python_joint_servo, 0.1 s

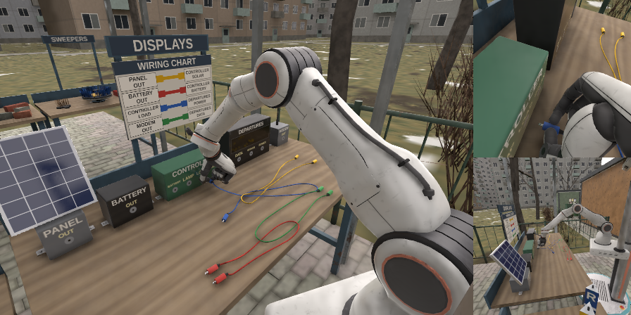R joints -17 50 79 -51 42 109, 807 159 34, 23 33 -91, 42 -88 -21, 0, tips 25 51 155, 26 80 157, 9 64 89, -14 61 80, -31 59 72. Torso joints 537. Base. Camera -84 318 594, 85 -27 -44, -30 -95 -1
arm.servo_j([-0.291, 0.871, 1.385, -0.891, 0.729, 1.909])
arm.gripper.move(0.000)
arm.move_thumb(0.025, 0.051, 0.155)
arm.move_index(0.026, 0.080, 0.157)
arm.move_middle(0.009, 0.064, 0.089)
arm.move_ring(-0.014, 0.061, 0.080)
arm.move_little(-0.031, 0.059, 0.072)
torso.move(0.537)
base.move(0.000, 0.000, 0.000)

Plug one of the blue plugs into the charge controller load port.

arm.servo_j([-0.302, 0.920, 1.285, -0.866, 0.801, 1.844])
arm.move_thumb(0.026, 0.058, 0.152)
arm.move_index(0.027, 0.074, 0.154)
arm.move_ring(-0.014, 0.062, 0.079)
arm.move_little(-0.031, 0.059, 0.073)
